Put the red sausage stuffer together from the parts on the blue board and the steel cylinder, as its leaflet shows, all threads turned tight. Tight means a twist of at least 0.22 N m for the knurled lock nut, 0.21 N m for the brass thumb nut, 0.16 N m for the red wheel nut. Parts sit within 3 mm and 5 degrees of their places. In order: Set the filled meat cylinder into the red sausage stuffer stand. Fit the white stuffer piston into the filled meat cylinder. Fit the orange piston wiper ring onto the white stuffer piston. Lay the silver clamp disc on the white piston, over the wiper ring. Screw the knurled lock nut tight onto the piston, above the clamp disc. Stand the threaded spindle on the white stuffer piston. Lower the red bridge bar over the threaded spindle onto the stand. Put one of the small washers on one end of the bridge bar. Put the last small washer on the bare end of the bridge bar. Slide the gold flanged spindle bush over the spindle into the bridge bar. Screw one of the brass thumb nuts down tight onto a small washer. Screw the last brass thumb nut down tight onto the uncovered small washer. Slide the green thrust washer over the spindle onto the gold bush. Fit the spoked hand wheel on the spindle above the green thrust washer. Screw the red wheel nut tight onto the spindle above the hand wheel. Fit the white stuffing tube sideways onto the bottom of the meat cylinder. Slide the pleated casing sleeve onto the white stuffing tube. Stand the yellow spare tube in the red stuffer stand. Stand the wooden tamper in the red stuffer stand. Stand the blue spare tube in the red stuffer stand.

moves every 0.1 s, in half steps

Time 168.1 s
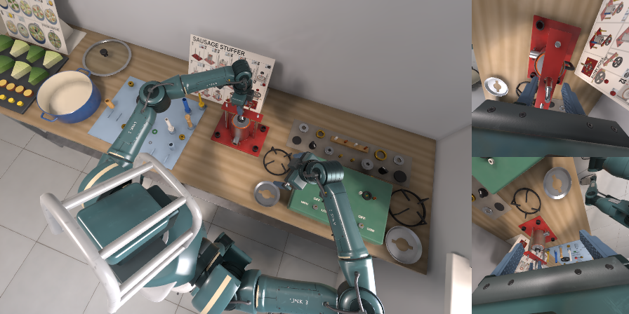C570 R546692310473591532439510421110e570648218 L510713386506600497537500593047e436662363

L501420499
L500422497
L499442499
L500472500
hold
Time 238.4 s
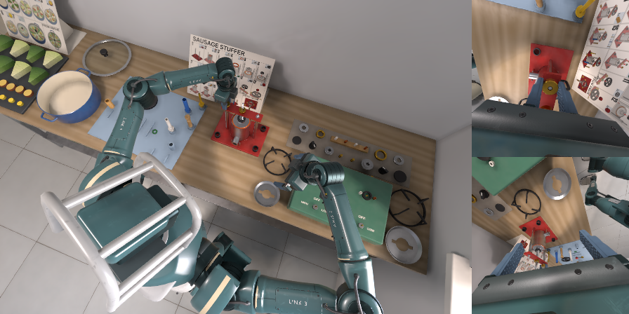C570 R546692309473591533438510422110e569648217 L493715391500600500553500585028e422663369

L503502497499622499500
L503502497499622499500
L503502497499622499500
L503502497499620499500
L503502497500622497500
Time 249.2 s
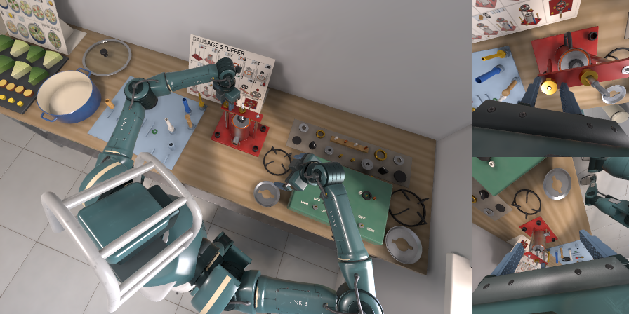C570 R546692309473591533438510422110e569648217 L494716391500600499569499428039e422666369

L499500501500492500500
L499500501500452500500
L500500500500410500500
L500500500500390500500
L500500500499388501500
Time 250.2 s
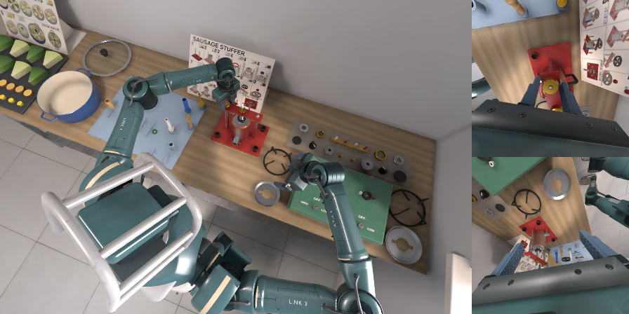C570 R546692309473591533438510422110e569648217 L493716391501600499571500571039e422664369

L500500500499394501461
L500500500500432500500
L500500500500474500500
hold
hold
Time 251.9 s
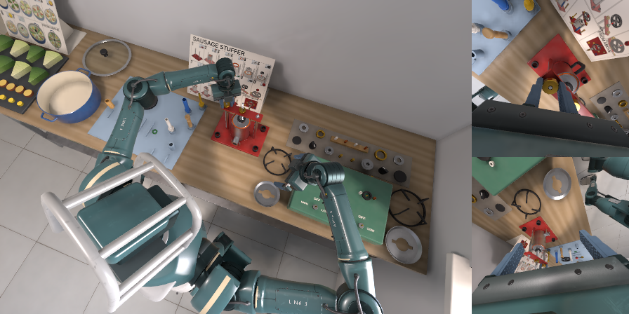C570 R546692309473591533438510422110e569648217 L493716391500600500599500515029e422664369

L503500500500618497500
L500500500499618499500
L503500500500610500500
L503500500501570499500
L501500499
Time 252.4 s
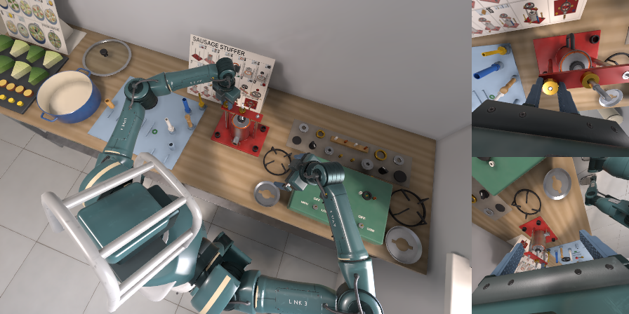C570 R546692309473591533438510422110e569648217 L493716391500600500572500431029e422665369

hold
hold
L501500499499502499510
hold
L500498500500502500500
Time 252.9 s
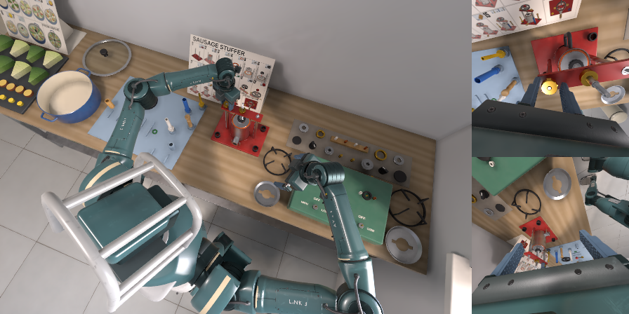C570 R546692309473591533438510422110e569648217 L494716391501600499570499429039e422666369

hold
L500500500499476501500
L500500500499430501500
L500500500499398501500
L500500500500386500500
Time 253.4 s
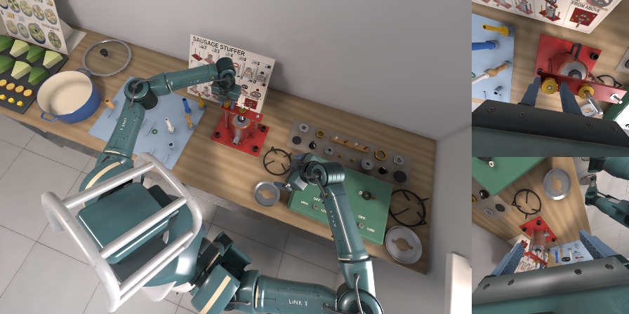C570 R546692309473591533438510422110e569648217 L494716391501600499597499474039e422665369

L499500501501386501500
L499500501500386503500e497488497
L500500500499386501500
L501500499500386500500
L500500500500386500500
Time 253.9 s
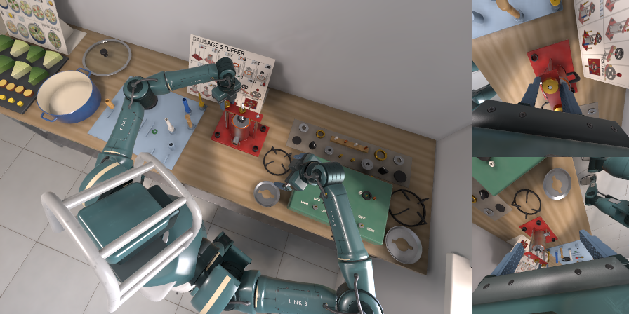C570 R546692309473591533438510422110e569648217 L494716391500600499571500570039e422664369

L500500500500386500500
L500500500499410501461
L500500500499456501500
L500500500500488500500
hold
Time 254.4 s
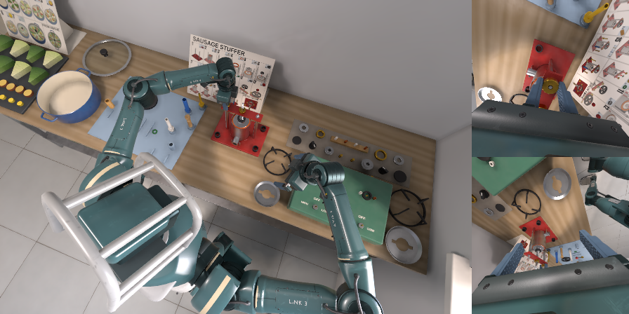C570 R546692309473591533438510422110e569648217 L493716391500600499527501596029e422663369

hold
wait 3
L500500500500546500500
L500502500501594499500
L500502500501616499500
L500502500500616500500
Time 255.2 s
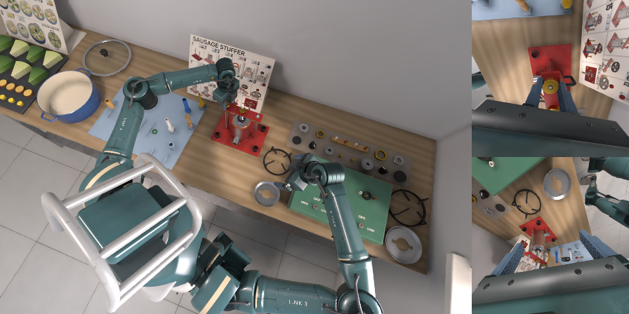C570 R546692309473591533438510422110e569648217 L493716391501600500572500570030e422664369

L500502500500616500500
L500502500500616500500
L501500501499618499500
L500500500500616497500
L501500499501616499500e497496500
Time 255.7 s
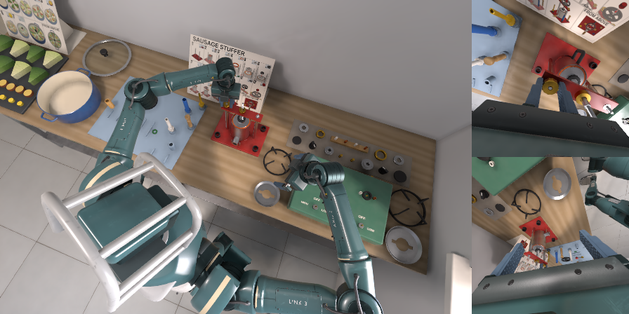C570 R546692309473591533438510422110e569648217 L493716391500600499599500484030e422666369

L501500499501610499500
L503500500500570497500
L503500500499530499500
L501500499
L501500499500502500500
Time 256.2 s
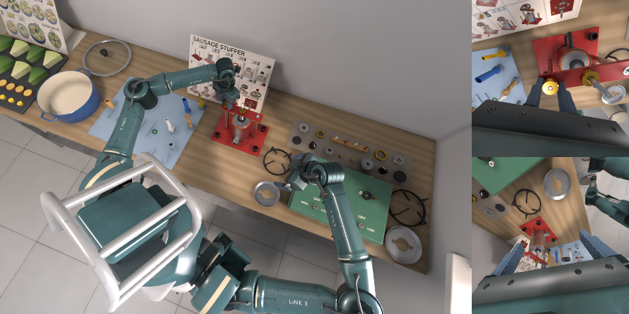C570 R546692309473591533438510422110e569648217 L493716391500600499570499429029e422665369

L501500499500500500510
hold
L501498499
hold
L499498501500494500500
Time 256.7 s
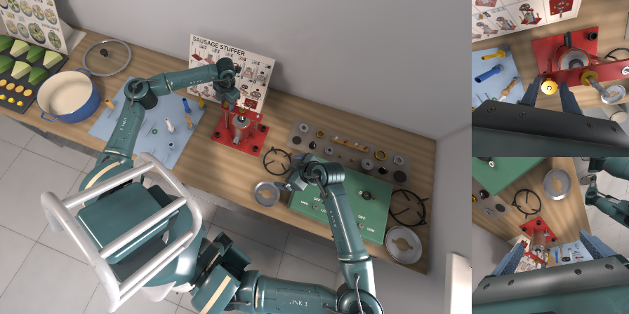C570 R546692309473591533438510422110e569648217 L494716391500600499570499429039e422665369

L499500501500454500500
L499500501500410500500
L500500500500390500500
L500500500499386501500
L500500500499386501500
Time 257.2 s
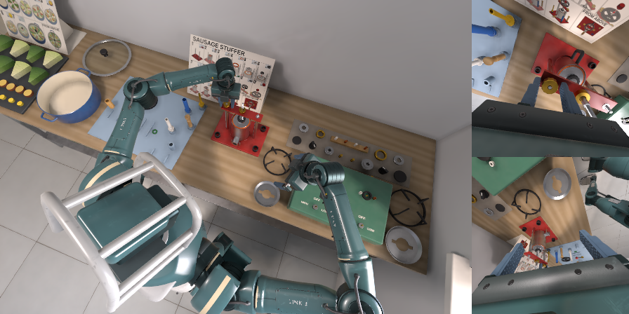C570 R546692309473591533438510422110e569648217 L493716391501600499600499494039e422665369

L500500500499386501500
L500500500500386503500
L500500500500384503500e500490497
L500500500500386500500
L500500500500394500461
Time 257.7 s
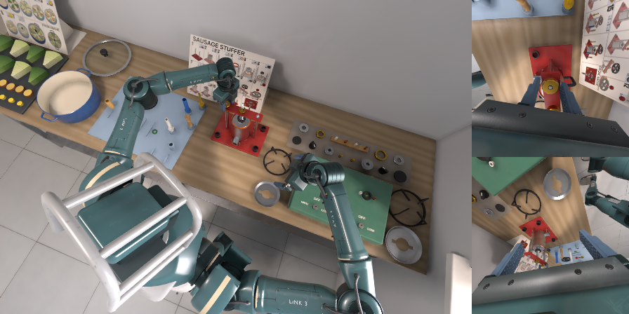C570 R546692309473591533438510422110e569648217 L493716391500600499555501584039e422664369

L500500500500432500500
L500500500500474500500
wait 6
L499500499
hold
hold
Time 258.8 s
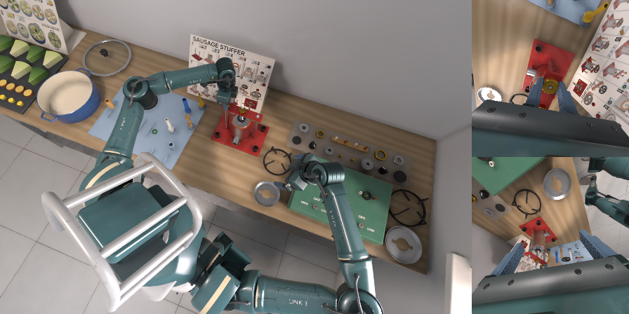C570 R546692309473591533438510422110e569648217 L493716391501600499527500596029e422663369

L499500499500546500500
L499500499500594500500
L499500499500614500500
L500502497499616499500
L500502497499618499500
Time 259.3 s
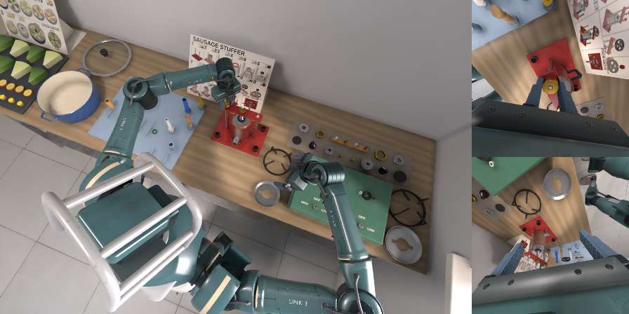C570 R546692309473591533438510422110e569648217 L493716391501600499590500544029e421665369

L500502500500616500500
L500500500501616499500e500498500
L500500500501616499500
L500500500501616499500
L500500500501610499500
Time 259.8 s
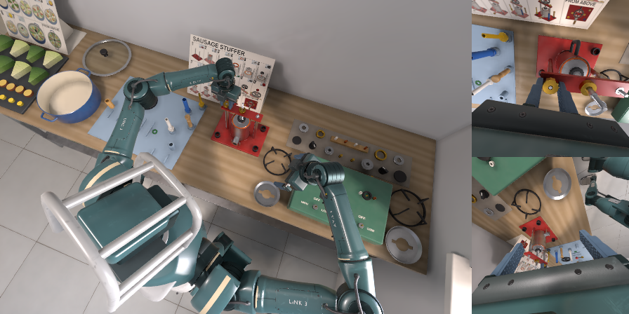C570 R546692309473591533438510422110e569648217 L493716391500600500583500445029e422665369

L500500500499572499500
hold
L500500500500506500500
hold
L500500500500502500510
hold
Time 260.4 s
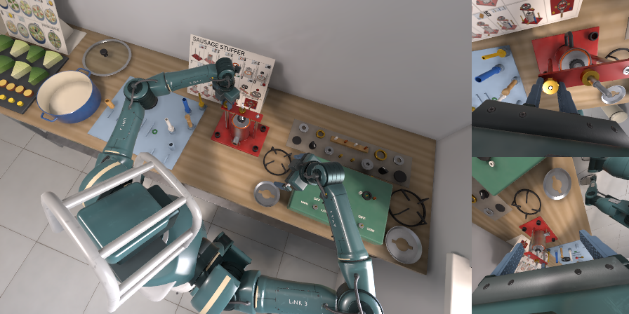C570 R546692309473591533438510422110e569648217 L493716391500600499570499429032e422666369

L500498500
hold
L500498500501492499500
L500500500500454500500
L500500500499412501500
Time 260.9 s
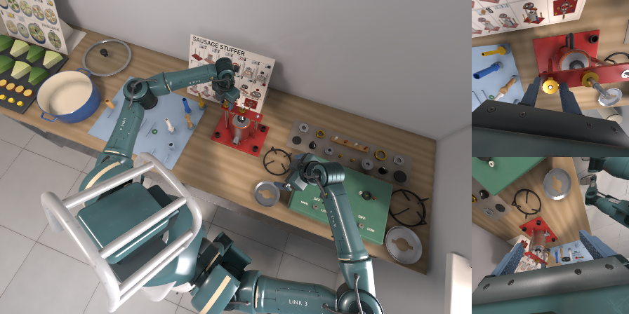C570 R546692309473591533438510422110e569648217 L493715391501600499579499438039e421665369

L500500500499390501500
L500500500501386501500
L500500500501386501500e499490499
L500500500499384501500
L500500500499386501500
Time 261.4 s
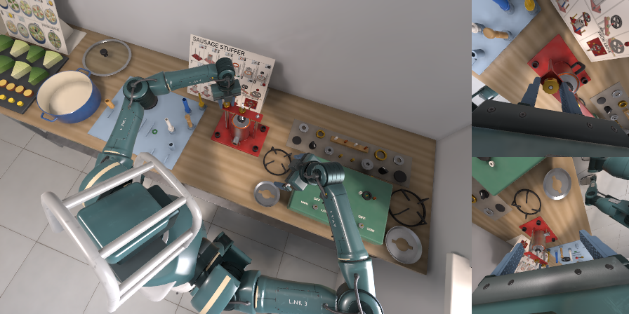C570 R546692309473591533438510422110e569648217 L493715391500600500597500525039e422664369

L500500500500386500500
L500500500500386500500
L500500500500394500461
L500500500500432500500
L501500499500474500500
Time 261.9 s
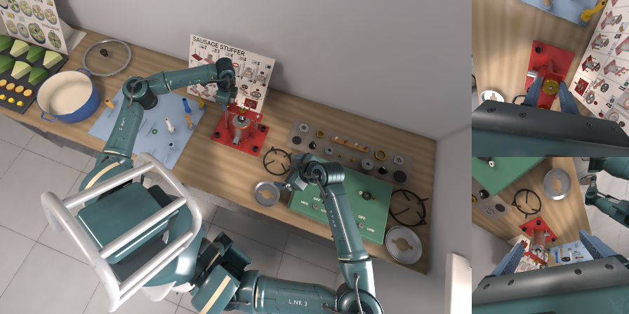C570 R546692309473591533438510422110e569648217 L493716391501600500529500596030e421664369

hold
hold
hold
L499500499500548500500
L499500499500594500500
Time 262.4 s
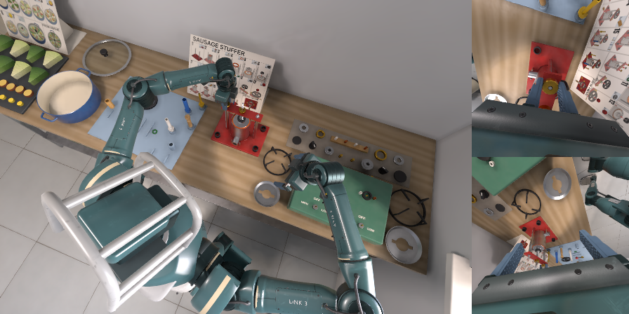C570 R546692309473591533438510422110e569648217 L493716391501600500538500592029e421664369

L501502499500614500500
L501502499500616500500e503502500
L500502497499618499500
L500502500500616500500
L500502500500618500500
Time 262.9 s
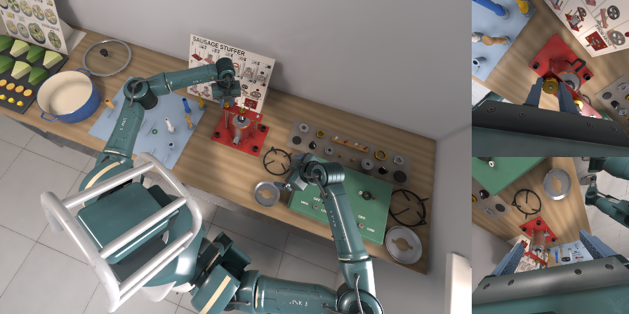C570 R546692309473591533438510422110e569648217 L493716391500600499599500515030e422665369

L500500500501618499500
L500500500500616497500
L500500500500610497500
L501500501501570499500
L500500500500530500500
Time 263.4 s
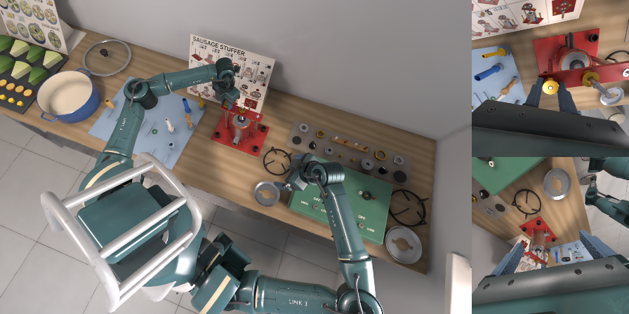C570 R546692309473591533438510422110e569648217 L493716391501600500571499429029e421666369

hold
hold
L501500499500502500510
hold
L500498500
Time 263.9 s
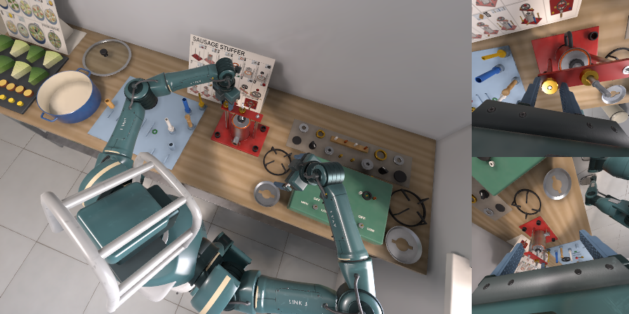C570 R546692309473591533438510422110e569648217 L493716391500600499570499428039e422666369

hold
L499498501500492500500
L500500500500454500500e496492499
L500500500500412500500
L500500500500390500500
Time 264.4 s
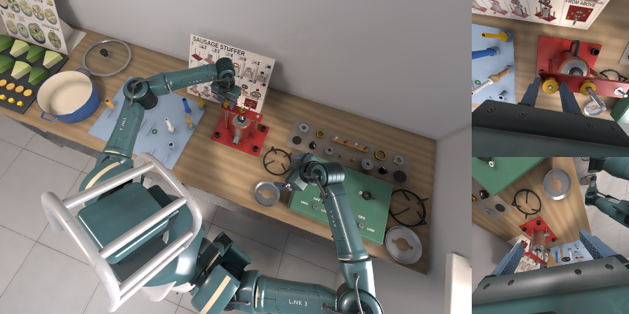C570 R546692309473591533438510422110e569648217 L493715391501600500589499454039e421665369

L500500500499386501500
L500500500499386501500
L500500500499386501500
L500500500500384500500
L500500500500386500500
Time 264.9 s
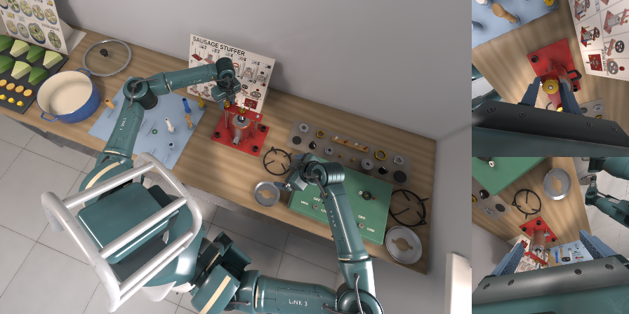C570 R546692309473591533438510422110e569648217 L493715391501600499578500563039e422665369

L500500500499386501500e501490499
L500500500499394501461
L500500500500432500500
L500500500500476500500
L499500499
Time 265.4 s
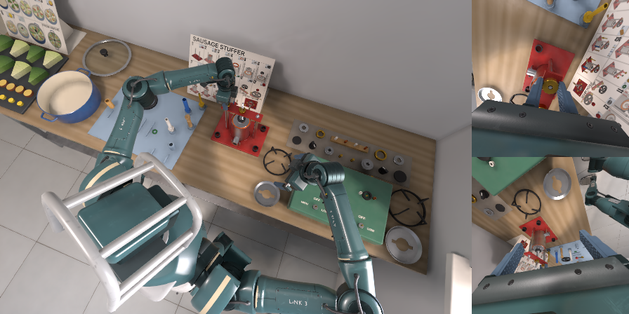C570 R546692309473591533438510422110e569648217 L493715391501600499528501596029e421663369

hold
hold
L499500499500546500500
L499502499500592500500
L501502499500614500500
L501502499500616500500
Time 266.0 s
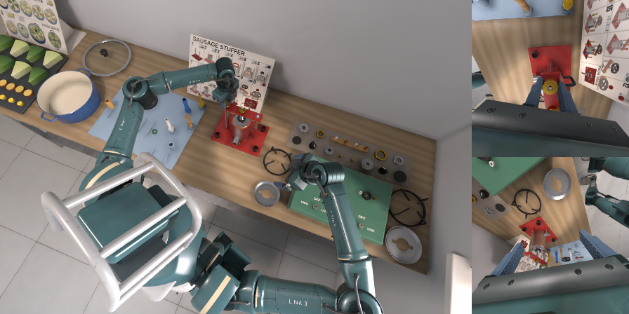C570 R546692309473591533438510422110e569648217 L493716391500600499571500570030e422664369

L500502497500618500500
L500502500500616500500
L500502500500618500500
L500500500500616497500
L500500500500616497500
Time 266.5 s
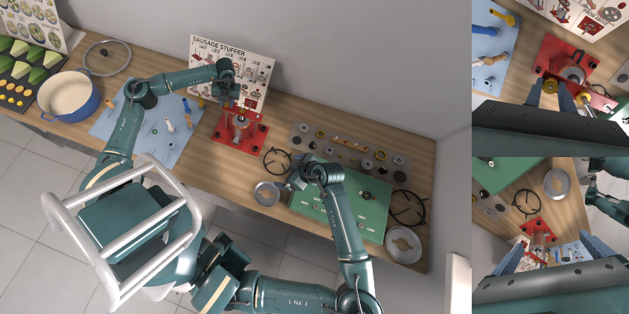C570 R546692309473591533438510422110e569648217 L493716391500600499599499483030e421666369

L500500500501610499500e497496500
L500500500501570499500
L500500500500530500500
hold
hold
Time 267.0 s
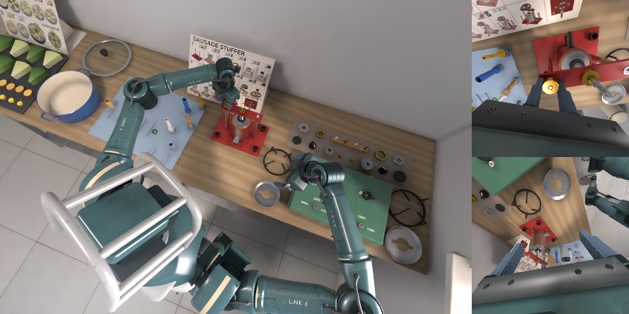C570 R546692309473591533438510422110e569648217 L493716391500600499570499429029e421665369

L501500499500502500510
hold
L500500500
hold
L499498501500494500500
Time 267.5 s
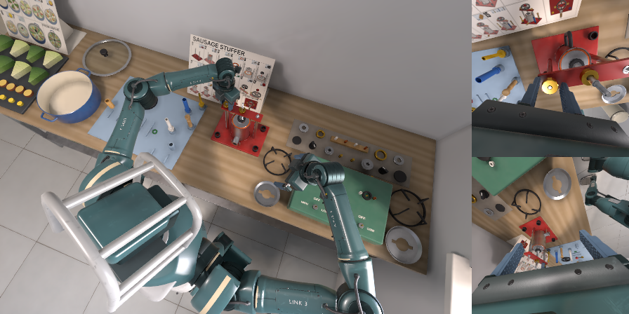C570 R546692309473591533438510422110e569648217 L493716391500600499569499428039e422665369

L500484500500460500500
L500464500500430500500
L500446500500440500500
L500436500500466500500
L500432500500486500500
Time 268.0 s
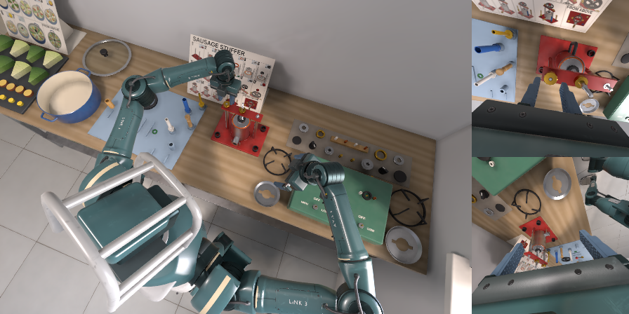C570 R546692309473591533438510422110e569648217 L493705391501600500592499461039e422660368

L500438500
L500460500
hold
hold
hold
